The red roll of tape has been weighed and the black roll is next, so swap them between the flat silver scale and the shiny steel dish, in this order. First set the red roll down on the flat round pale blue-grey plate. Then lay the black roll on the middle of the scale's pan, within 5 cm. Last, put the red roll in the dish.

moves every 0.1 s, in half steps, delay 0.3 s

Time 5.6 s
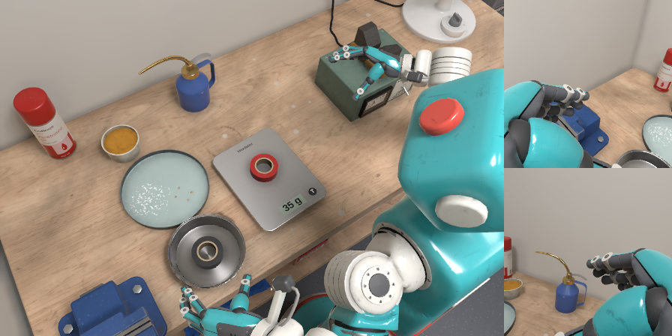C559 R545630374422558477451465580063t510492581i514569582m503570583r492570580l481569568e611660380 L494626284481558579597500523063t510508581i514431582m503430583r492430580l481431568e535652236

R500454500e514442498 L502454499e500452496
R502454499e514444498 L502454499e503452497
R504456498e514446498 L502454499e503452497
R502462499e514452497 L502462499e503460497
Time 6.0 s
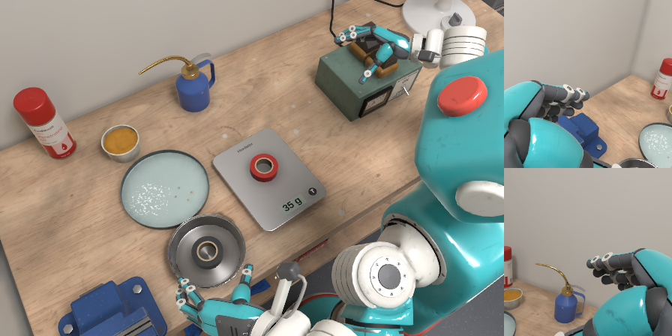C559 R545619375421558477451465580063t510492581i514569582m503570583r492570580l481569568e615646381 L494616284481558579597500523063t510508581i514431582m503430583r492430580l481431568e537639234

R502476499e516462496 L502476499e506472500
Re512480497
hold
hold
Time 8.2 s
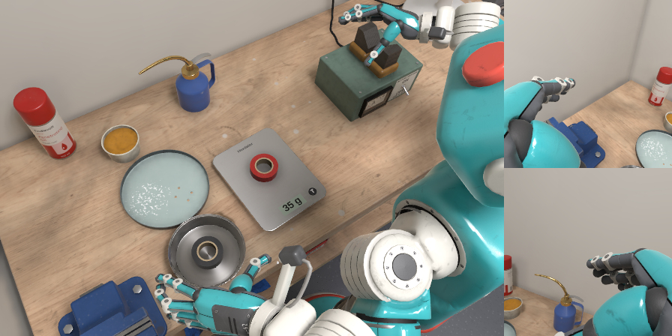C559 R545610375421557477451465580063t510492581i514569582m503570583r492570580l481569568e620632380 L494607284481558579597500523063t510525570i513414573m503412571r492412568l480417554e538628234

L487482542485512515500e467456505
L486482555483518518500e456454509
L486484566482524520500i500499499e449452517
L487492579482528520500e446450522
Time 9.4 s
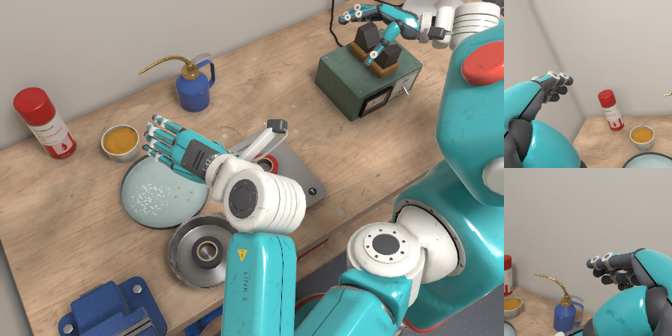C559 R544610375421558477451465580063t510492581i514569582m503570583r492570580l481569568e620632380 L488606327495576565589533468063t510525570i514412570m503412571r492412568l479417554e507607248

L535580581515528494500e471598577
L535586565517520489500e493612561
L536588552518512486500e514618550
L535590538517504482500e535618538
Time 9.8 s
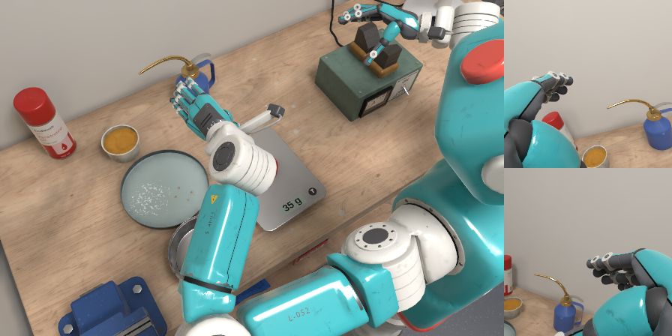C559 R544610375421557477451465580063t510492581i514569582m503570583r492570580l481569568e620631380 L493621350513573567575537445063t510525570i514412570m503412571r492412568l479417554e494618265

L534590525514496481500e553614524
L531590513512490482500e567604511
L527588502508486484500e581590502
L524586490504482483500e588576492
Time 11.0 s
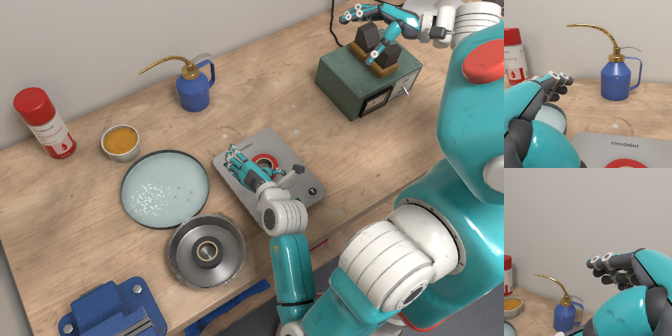C559 R545610375421557477451465580063t510492581i514569582m503570583r492570580l481569568e620631380 L509674358518555582591521465063t510525570i514412570m503412571r492412568l479417554e531669272

L506514489497496497500
hold
hold
hold
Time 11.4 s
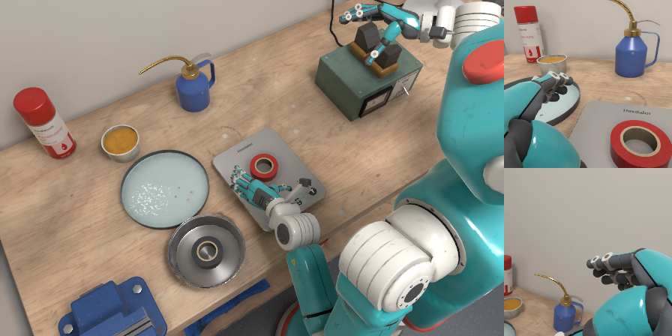C559 R545610375421557477451465580063t510492581i514569582m503570583r492570580l481569568e620631380 L512682353512559580595517473063t510525570i514412570m503412571r492412568l479417554e541670269

hold
hold
L500498496
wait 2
L501498497
hold
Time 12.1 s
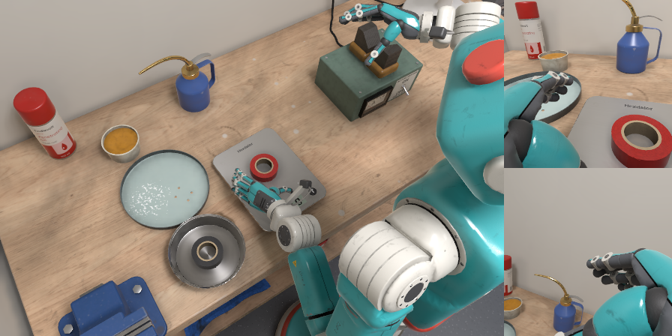C559 R545610375421557477451465580063t510492581i514569582m503570583r492570580l481569568e620631380 L512682353513560579595516473063t510525570i514412570m503412571r492412568l479417554e541670269

L502500499t500498502i500505504m500505504r500505504l501503504
L502514521500498500500t500496504
L504532546i500506504m500505504r500505504e503514550
L505540560501498502500i500505504m500505504r500505504l501503503e494514559
L507540560t500498502i500504503r500504503l501504504e489510558
L506532545l501503503e493506546
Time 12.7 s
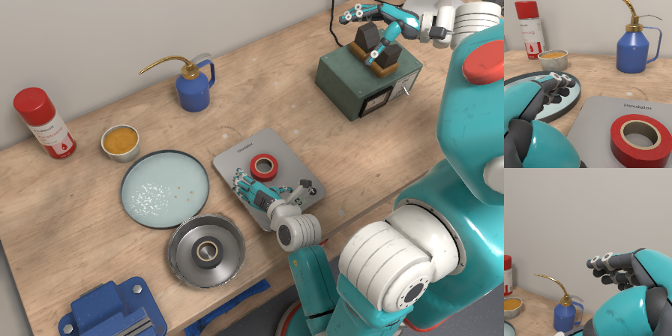C559 R545610375421557477451465580063t510492581i514569582m503570583r492570580l481569568e620631380 L512684354512560579595516473063t510523571i514416573m503416573r492415571l480419557e542671271

L504520526t500497502e495504530
L504508509t500498501i500502501m500501501e495502515
Lt500494503i500504502m500503501
Lt500499501i500500499m500501500
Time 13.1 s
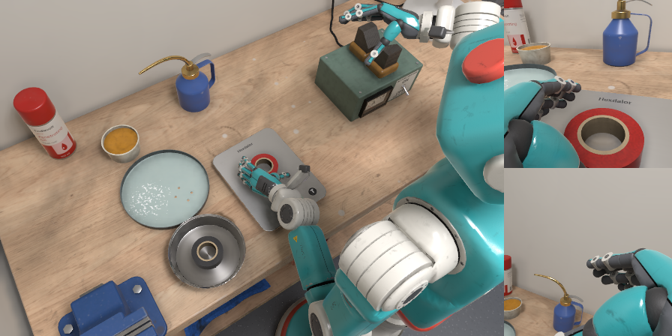C559 R545610375421557477451465580063t510492581i514569582m503570583r492570580l481569568e620631380 L513692367511560580595517474063t510520575i514421577m503420577r492420575l481423561e541673282

Li500499499m500499499
L499500498t496502500i500502502m500502502r499502502l497502502
Lt494496502i500502502m500505502r499505502l498502502
Lt493491503r499505502
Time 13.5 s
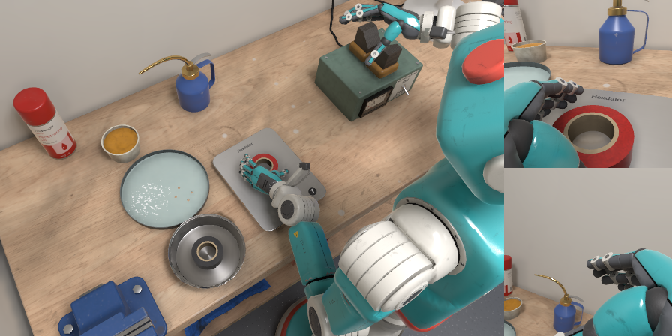C559 R545610375421557477451465580063t510492581i514569582m503570583r492570580l481569568e620631380 L514693368511559580595517474063t510516577i514424578m503423578r492420575l481423561e540673284

Lt495491502i500502501m499506501r498506502l501501501
Lt498489503i500502501m499505501r499506502l501501501
Lt500486503i500502501m500505501r499506502
Lt499486502i500502501m500504501r500506501l500502502
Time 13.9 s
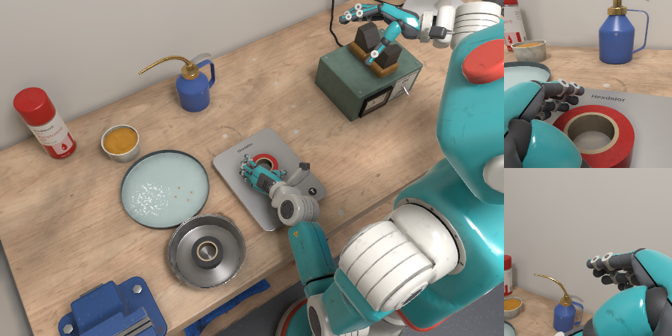C559 R545610375421557477451465580063t510492581i514569582m503570583r492570580l481569568e620631380 L513693368511559580595517474063t505512579i514425579m503426580r491424577l479425563e540673284

Lt499486501i500502501m500504501r500506501l500503502
Lt500487501i500502501r501506501l501503502
Li500502501
Li500502501m500505501l501502501
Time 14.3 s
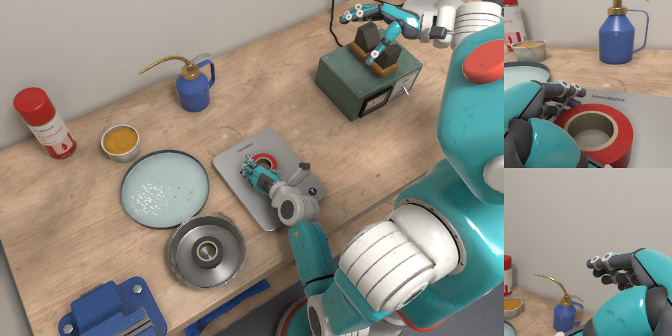C559 R545610375421557477451465580063t510492581i514569582m503570583r492570580l481569568e620631380 L513693368511559580595517474061t504499582i514427580m502431581r490432579l480426564e540673284

Lt499490500i500502501
Li500502501
L498498496500498500500i500502501l501502501
L491488495500492500500
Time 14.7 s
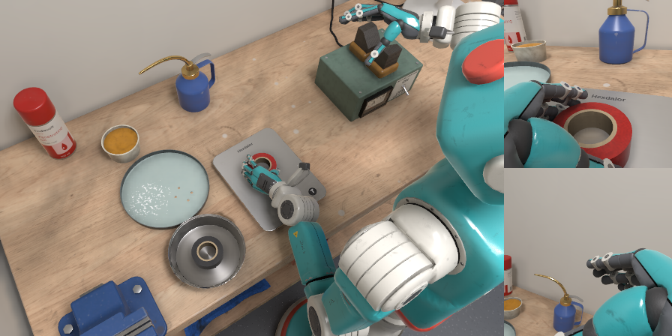C559 R545610375421557477451465580063t510492581i514569582m503570583r492570580l481569568e620631380 L513693368511560580595517474058t504497583i514429581m502430581r490432579l481429566e540673284

L480476493500486500500e487498505
L457470490500476500500e466496505
L431474485500468500500e454494508
L415480483500466500500e459494515
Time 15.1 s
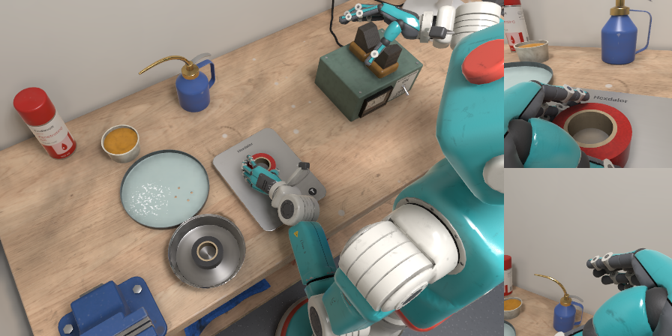C559 R545610375421557477451465580063t510492581i514569582m503570583r492570580l481569568e620631380 L513692368509560580596517477057t504497583i514431582m502430581r490432579l481432567e541673284

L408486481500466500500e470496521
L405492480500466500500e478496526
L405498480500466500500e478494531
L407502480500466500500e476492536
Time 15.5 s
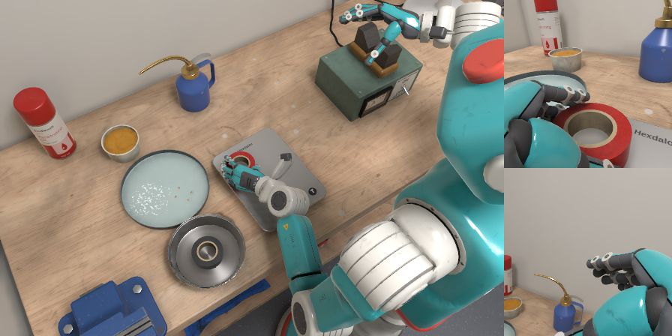C559 R545610375421557477451465580063t510492581i514569582m503570583r492570580l481569568e620631380 L499687366492560580599517497056t504497583i514432582m502430581r490432579l482432568e533672285

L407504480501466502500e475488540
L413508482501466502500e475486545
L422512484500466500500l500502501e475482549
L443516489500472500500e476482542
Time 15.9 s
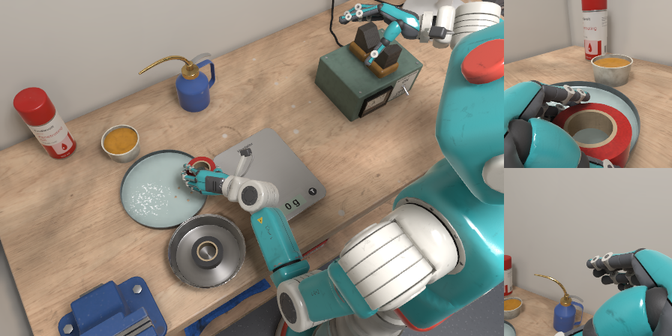C559 R545610375421557477451465580063t510492581i514569582m503570583r492570580l481569568e620631380 L478687362473560575596516522056t504497583i514432582m502430581r490432579l482432568e528671291

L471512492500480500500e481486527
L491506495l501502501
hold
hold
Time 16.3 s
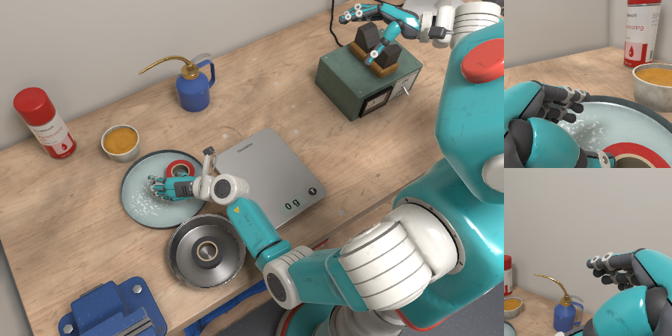C559 R545610375421557477451465580063t510492581i514569582m503570583r492570580l481569568e620631380 L461690359456560567588517543044t503487583i514432582m502435582r491437580l481433568e523667299

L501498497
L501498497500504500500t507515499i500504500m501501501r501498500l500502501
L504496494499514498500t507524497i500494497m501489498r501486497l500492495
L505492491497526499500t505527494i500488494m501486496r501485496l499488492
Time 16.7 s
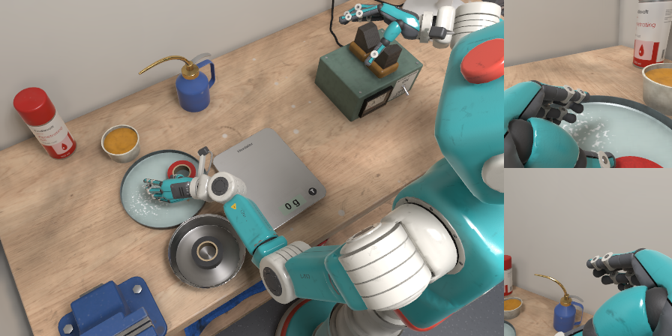C559 R545610375421557477451465580063t510492581i514569582m503570583r492570580l481569568e620631380 L460691358453560565587517547044t503487583i514432582m502435582r491437580l482435569e522667300

L507490491497532499500t501518494m500488495r500487495
L509492490497536499500
L507492491495538498500t500503498l500498498
L507492491495538498500t501501499
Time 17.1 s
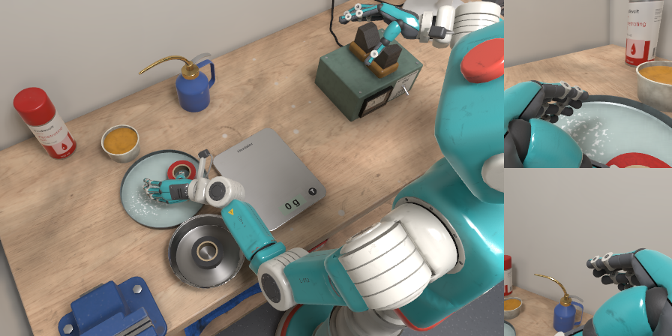C559 R545610375421557477451465580063t510492581i514569582m503570583r492570580l481569568e620631380 L460690358460561569591516538063t509508581i514427580m503427581r492426578l482429566e521667296

L507492491497538497500
L507492491497538497500l500500501
L508490493497538499500
L508490493497538499500l500500501
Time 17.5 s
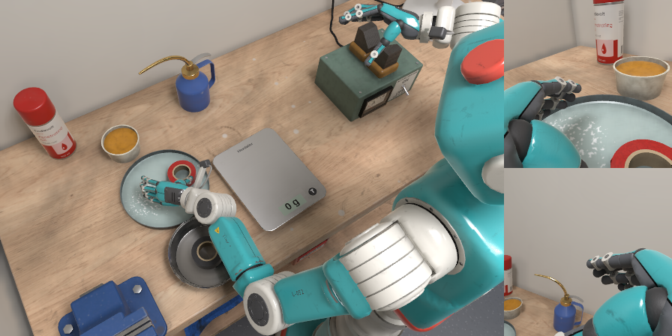C559 R545610375421557477451465580063t510492581i514569582m503570583r492570580l481569568e620631380 L462689356481563575598516511063t509517577i514421577m502421577r491420575l481424561e515665287

L508492493497538497500
L508492493497532497500
L506492493497524499500l500499499
L506494493497516499500
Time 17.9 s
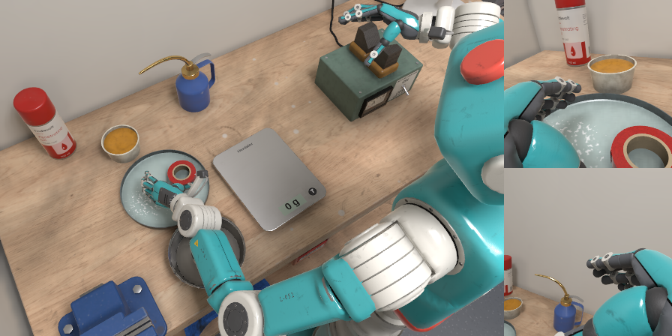C559 R545610375421557477451465580063t510492581i514569582m503570583r492570580l481569568e620631380 L464687355503565576597515483063t510517576i514421577m502421577r491420575l481423562e505656279

L505496496
L504498498500502500500
hold
hold
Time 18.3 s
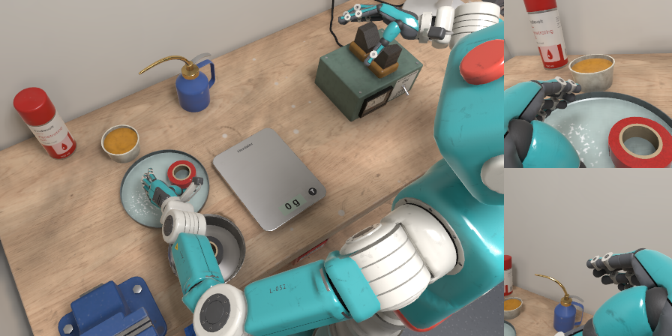C559 R544610375421557477451465580063t510492581i514569582m503570583r492570580l481569568e620631380 L465686354518567572593513464063t510517576i514421577m502421577r491420575l481424562e498647278

L509516518
L515534537500502500500
L520540548
L519540546
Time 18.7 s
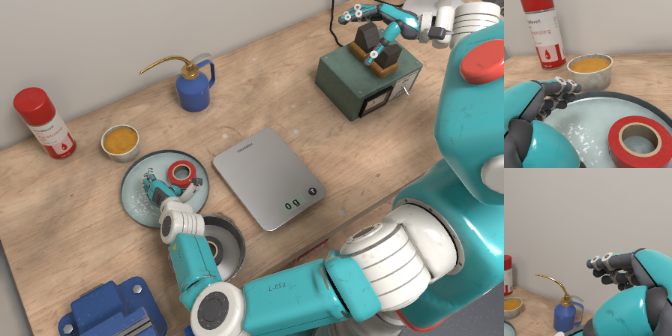C559 R545610375421557477451465580063t510492581i514569582m503570583r492570580l481569568e620631380 L465686354519567572592513464063t510517576i514421577m502421577r491420575l481424562e498646278

L516530533501500502500
L510516520
L506506508
hold
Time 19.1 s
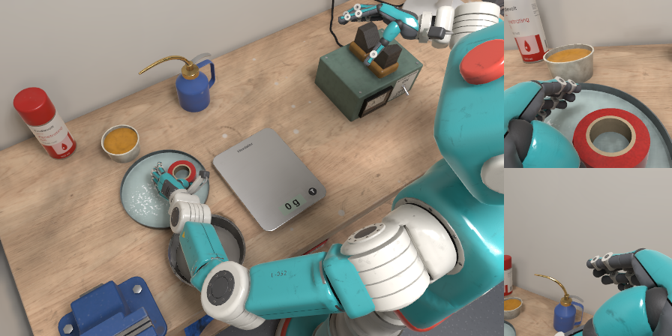C559 R544610375421558477451465580063t510492581i514569582m503570583r492570580l481569568e620631380 L468694363520567572592512463063t510517576i514421577m502421577r491420575l481424562e501652288

hold
hold
hold
hold
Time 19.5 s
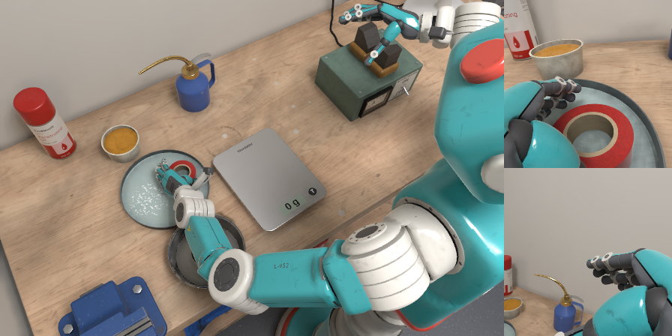C559 R545610375421557477451465580063t510492581i514569582m503570583r492570580l481569568e620631380 L468697366519567572592513463063t510517576i514421577m502421577r491420575l481424562e503654292

L505498496
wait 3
Lt496498501i501502501m500502502r500504502l499504503
Lt496493504m500505502r499505502l499503503
Lt496494503i500502501m499506501r498506502l499504503
Lt496491503i500502502m499506502r498506502l500504502
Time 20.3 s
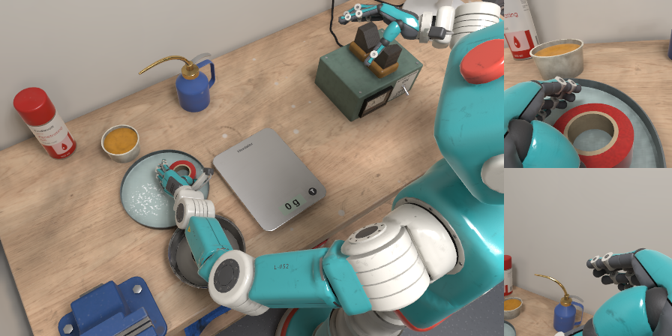C559 R545610375421557477451465580063t510492581i514569582m503570583r492570580l481569568e620631380 L469697366519567572592513463063t510517576i514421577m502421577r491420575l481424562e503654292

Lt497486503m500504501r499506502l501502502
Lt498486503i500502501m500503501r500506501l501502501
Li500503501m500504501r500506501l501502501
Lt500494501i500503501r500506501
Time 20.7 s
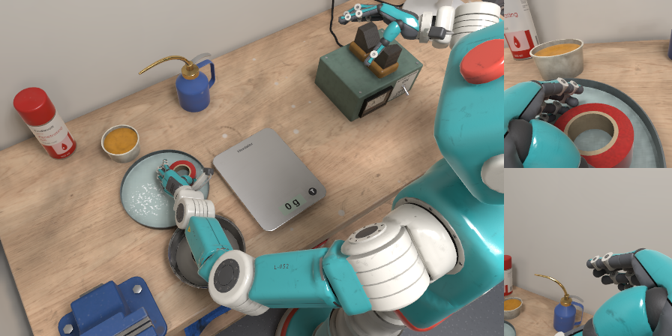C559 R545610375421557477451465580063t510492581i514569582m503570583r492570580l481569568e620631380 L469697366519567572592513463063t504508580i514423579m502428580r489428578l481430566e503654292

Lt501495501m500503501r501506501l501502501
Lt503492501i500502501m500504501
Lt503490501i500502501l501502501
Li500502501
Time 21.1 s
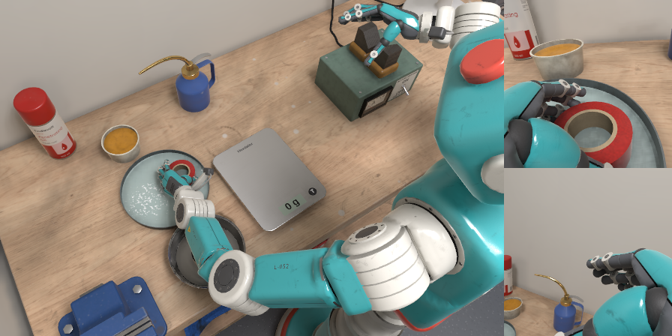C559 R545610375421557477451465580063t510492581i514569582m503570583r492570580l481569568e620631380 L469697366519567572592513463061t503499582i514426580m502431581r490433579l481432568e503654292

L504496498500498500500t499492500i500502501
L503482497500492500500t497492500i500502501m501505501l500501501
L502468495500486500500
L497464488500478500500
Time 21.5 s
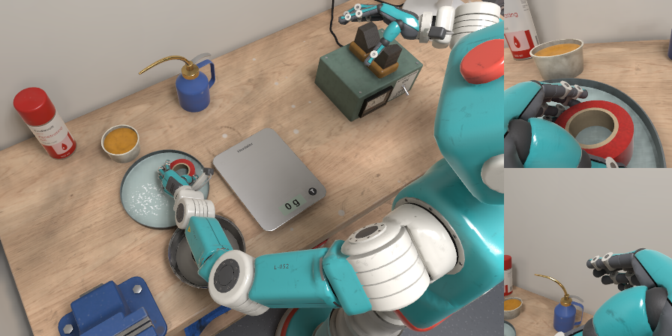C559 R545610375421557477451465580063t510492581i514569582m503570583r492570580l481569568e620631380 L469697366519567572592513463058t507497583i514429581m502431581r490433579l482434569e503654292

L489466485500470500500e517518489
L486474482500466500500
L484480483500466500500
L484488483500466500500
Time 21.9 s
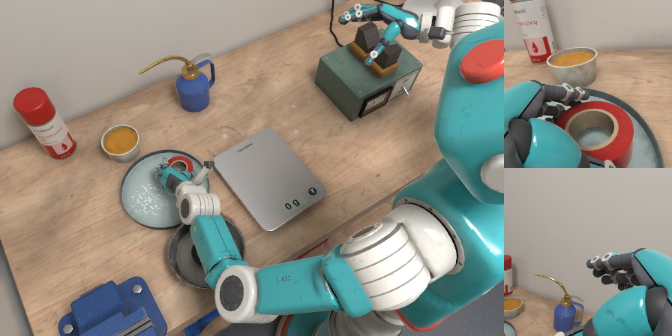C559 R545610375421557477451465580063t510492581i514569582m503570583r492570580l481569568e620631380 L467691364510567573596513475058t505498583i514430582m502431581r490433579l482435570e505657288

L484494483500466500500
L486500482500466500500
L489506483501468502500
L493510488501474502500
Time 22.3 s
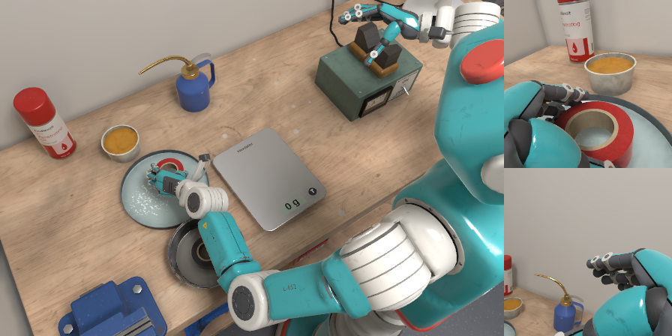C559 R545610375421557477451465580063t510492581i514569582m503570583r492570580l481569568e620631380 L463688361491567574599513500058t504498583i514430582m503431581r490433579l482435570e510661288

L495512493500480500500
L498508496500488500500
hold
hold
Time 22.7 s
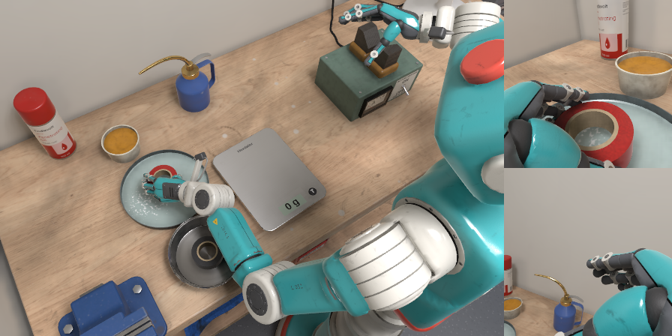C559 R545610375421557477451465580063t510492581i514569582m503570583r492570580l481569568e620631380 L460690358476567570597513521058t504498583i514430582m503431581r490433579l482435570e515665292

hold
L501518497
L501536497
L501532497
L502520499
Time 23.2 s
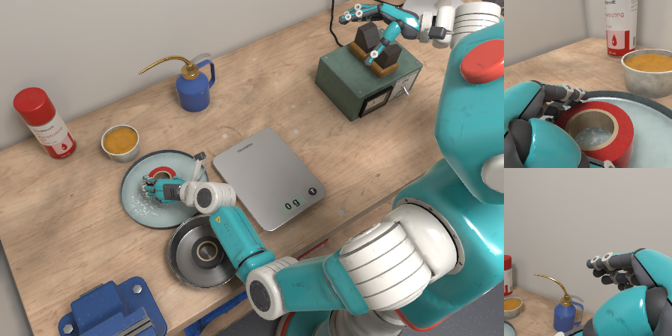C559 R545610375421557477451465580063t510492581i514569582m503570583r492570580l481569568e620631380 L460691358473567569596513525058t504498583i514430582m503431581r490433579l482435570e517665293

hold
L503502497
hold
hold
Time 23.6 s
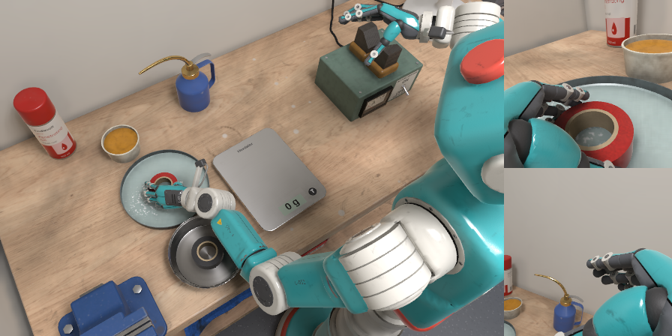C559 R545610375421557477451465580063t510492581i514569582m503570583r492570580l481569568e620631380 L460697358473567569596513524058t504498583i514430582m503431581r490433579l482435570e518666296

L500496500t499494500m500503500r500503501l500497499
L499494498t500498500m500501500r500501500l500499500
L501494497502500499500t500501500i500499499m500499500r500499500
Lt500503500i500496498m500497500r500497500l500498499
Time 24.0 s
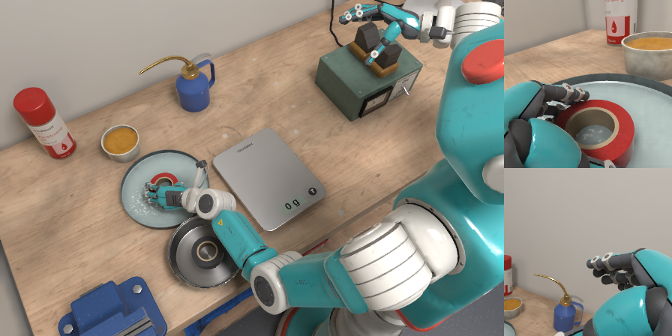C559 R545610375421557477451465580063t510492581i514569582m503570583r492570580l481569568e620631380 L460697358473567569596513524057t505498583i514430582m503431581r490433579l482435570e518666296

Lt500505499i500494497m500495499r500495500l500496498
Lt502513496i500490494m500490495r501487495l500491494
Lt503514495i500494497m500492496r501490495
L504494494t503512495i500497498r501494497
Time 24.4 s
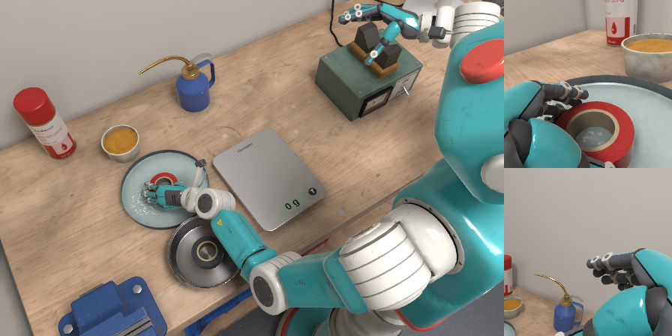C559 R545610375421557477451465580063t510492581i514569582m503570583r492570580l481569568e620631380 L460697358473567570596513525062t505501583i514428581m503429581r490431579l482433569e518666296

L511480478500498500500m500499500l499497497
L523466460500494500500t503503499
L536460440500492500500t502501499e513508432
L546460427500492500500t500501499l500498498e519504421
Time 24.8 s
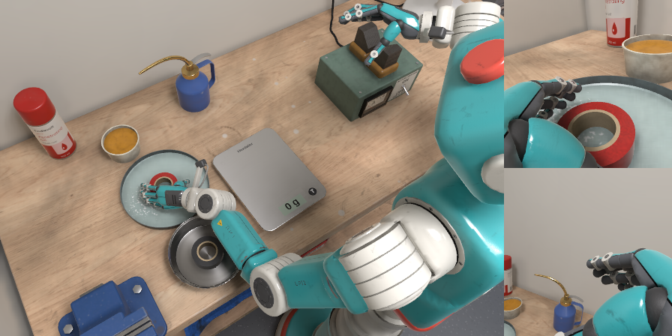C559 R545610375421557477451465580063t510492581i514569582m503570583r492570580l481569568e620631380 L460696357473567570596513525063t508515578i514421577m503420577r491420575l482425563e518666295

L551464423501494502500t500500499e528502421
L552470422501494502500e536498425
L554474422502492499500e541492427
L554476422502492499500l499498498e545486430
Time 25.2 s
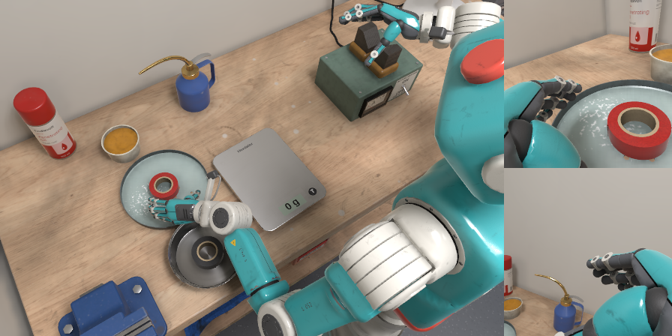C559 R545610375421557477451465580063t510492581i514569582m503570583r492570580l481569568e620631380 L468688344469567568595513530063t509517577i514422577m503420578r491420575l482425563e521668281

L554478422501492502500e552480431
L554482422501492502500e558474435
L552488422500492500500e564470441
L549494430500490500500e565468452
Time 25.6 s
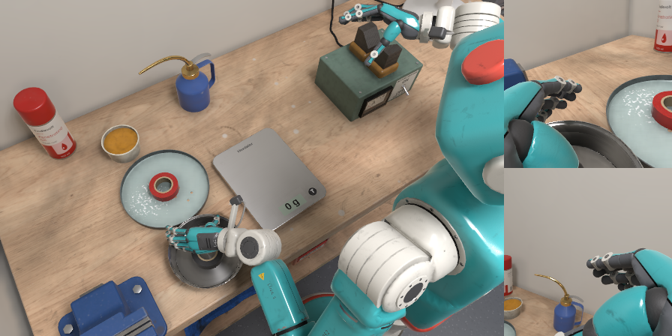C559 R545610375421557477451465580063t510492581i514569582m503570583r492570580l481569568e620631380 L479683327466566567593513535063t510516576i514422577m503420578r491420575l482425563e530666264

L538502445500492500500
L524506464501494502500
L512506482
hold
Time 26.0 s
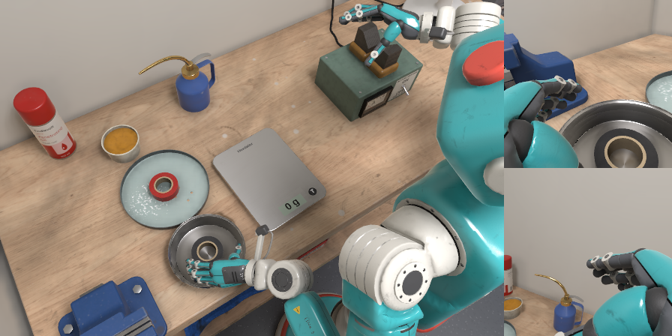C559 R545610375421557477451465580063t510492581i514569582m503570583r492570580l481569568e620631380 L489681312461566564590513541063t510516576i514422577m503420578r491420575l481424562e544659251

hold
hold
hold
hold
L500500500
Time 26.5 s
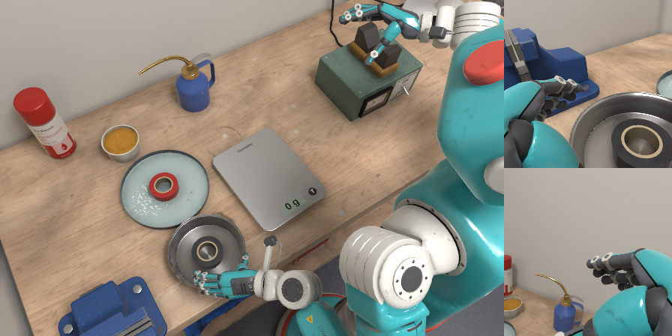C559 R545610375421557477451465580063t510492581i514569582m503570583r492570580l481569568e620631380 L492682309459565564589514543063t510516576i514422577m503420578r491420575l481424562e550657249

L500502500
hold
L501500497
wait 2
L492514512
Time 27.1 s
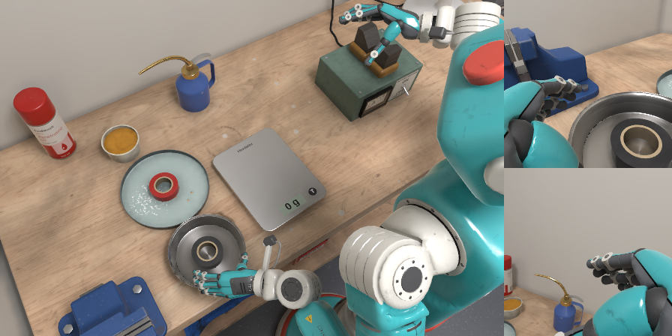C559 R545610375421557477451465580063t510492581i514569582m503570583r492570580l481569568e620631380 L491682309459565564589514543063t510516576i514422577m503420578r491420575l481424562e550657249

L482532529
L474544541501500497500
L473546544
L478538535e475528540
L488524522e481516527
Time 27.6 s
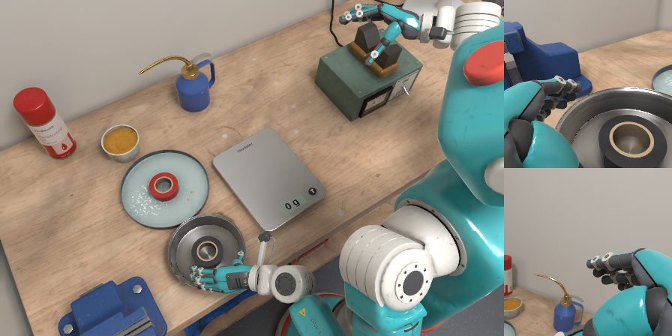C559 R545610375421557477451465580063t510492581i514569582m503570583r492570580l481569568e620631380 L489687313459565564589514543063t510516576i514422577m503420578r491420575l481424562e548660252

L493512509
hold
hold
L502498499
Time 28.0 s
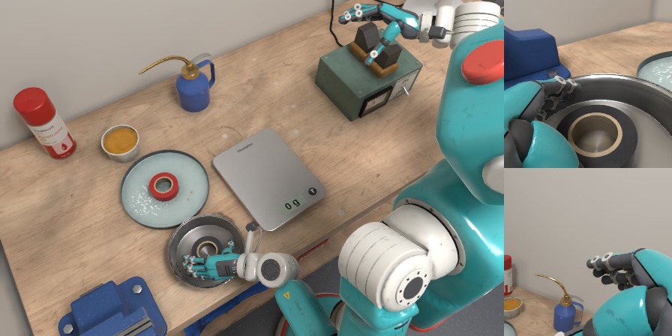C559 R545610375421557477451465580063t510492581i514569582m503570583r492570580l481569568e620631380 L484694320460566564589513543063t510516576i514422577m503420578r491420575l481424562e543666261

Lt498500501i500502502m500502502r500502502l498500500
Lt499497503m499505502r500505502l499504503
Lt498493504m499506502r499505502
Lt494492502i500502501m499506501r498506502l501504503
Lt494489502i500502501m499506501r498506502l501503502
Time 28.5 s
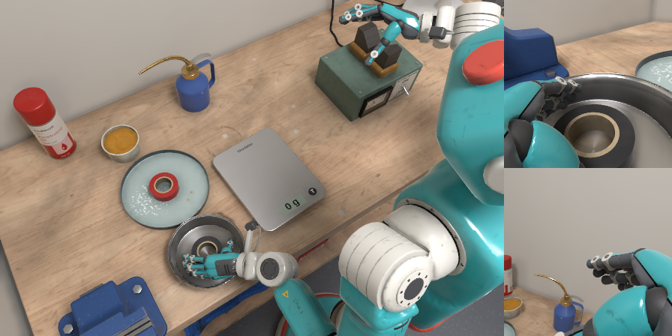C559 R545610375421557477451465580063t510492581i514569582m503570583r492570580l481569568e620631380 L484694320460566564589513543063t509516577i514422578m503421579r491421576l480424563e543666261

Lt497485503i500502501m500506501r499506502
Lt499489503i500502501m500505501r500506501
Lt501492502i500502501m500504501r501506501
Lt501493501i500502501m500504501r501506501
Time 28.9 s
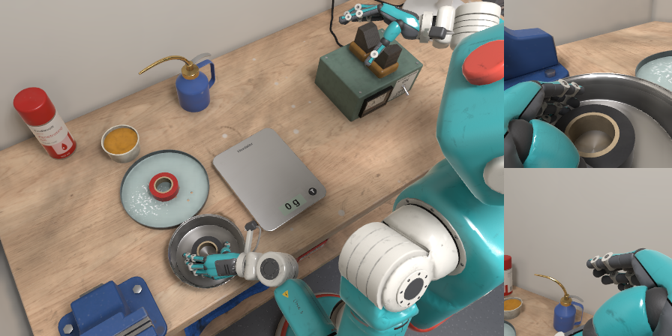C559 R545610375421557477451465580063t510492581i514569582m503570583r492570580l481569568e620631380 L484694320460566564589513543063t503506580i514425579m502429580r489429578l481430567e543666261

Lt502492501i500502501r500506501
Lt501492501i500502501
Lt499492501i500502501
Li500502501
